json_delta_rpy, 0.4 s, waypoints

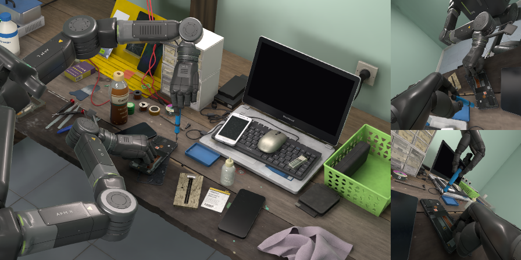R 486 226 19, 42 7 -91, 91 -2 42, 0, tips 21 44 80, 17 48 125, 6 44 75, -10 40 66, -22 39 60. L 580 302 143, 4 -6 -100, 31 95 -4, 3, tips 16 -33 124, 16 -58 126, 7 -45 62, -10 -43 56, -22 -42 51. Camera 329 -1141 1264, 16 76 -63, 99 -15 7

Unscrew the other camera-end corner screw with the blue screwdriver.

{"right": {"position": {"x": -0.5, "y": 0.6, "z": 0.1}, "rotation": {"roll": -0.1, "pitch": -0.1, "yaw": -0.1}, "grip": 0.01, "thumb": {"thumb_x": 0.0, "thumb_y": 0.1, "thumb_z": 0.1}, "index": {"index_x": -0.4, "index_y": -0.6, "index_z": -0.3}, "middle": {"middle_x": 0.0, "middle_y": 0.0, "middle_z": -0.1}, "ring": {"ring_x": 0.2, "ring_y": -0.3, "ring_z": 0.0}, "little": {"little_x": 0.0, "little_y": 0.0, "little_z": -0.1}}, "left": {"position": {"x": 0.2, "y": 0.9, "z": -5.2}, "rotation": {"roll": -0.4, "pitch": 0.0, "yaw": 0.1}, "grip": 0.00, "thumb": {"thumb_x": 0.0, "thumb_y": -14.0, "thumb_z": -4.0}, "index": {"index_x": 2.5, "index_y": 14.0, "index_z": -5.3}, "middle": {"middle_x": -0.1, "middle_y": 0.7, "middle_z": 0.9}, "ring": {"ring_x": -0.2, "ring_y": -0.2, "ring_z": -0.2}, "little": {"little_x": 0.7, "little_y": 0.9, "little_z": 0.6}}}
